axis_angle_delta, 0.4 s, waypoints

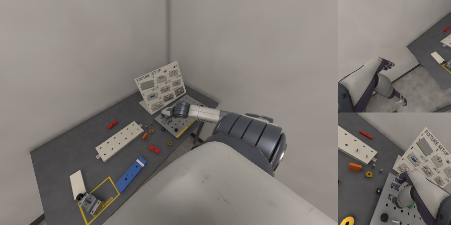R 428 -353 107, 1 1 -100, 100 -8 1, 23, tips 15 29 124, 24 68 125, 6 67 125, -10 40 65, -22 39 59. L 332 511 484, 0 0 -100, -100 0 0, 96, tips 15 12 123, 21 -106 124, 4 -106 125, -13 -107 122, -28 -104 102. Base. Head -45 50. Camera 105 -55 722, 45 -45 -77, -71 -71 0

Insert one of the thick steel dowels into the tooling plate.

right position: 9.0 4.7 -0.3; rotation: -0.03 0.06 -1.00 7.9; gripper: 2.1; thumb: 0.0 -0.1 0.1; index: 0.0 -0.3 0.0; middle: 0.0 -0.1 0.0; ring: 0.0 0.0 0.1; little: 0.1 0.0 0.1
left position: 0.0 0.0 0.0
base: 0.0 0.0 0.0
head: 0.1 0.0
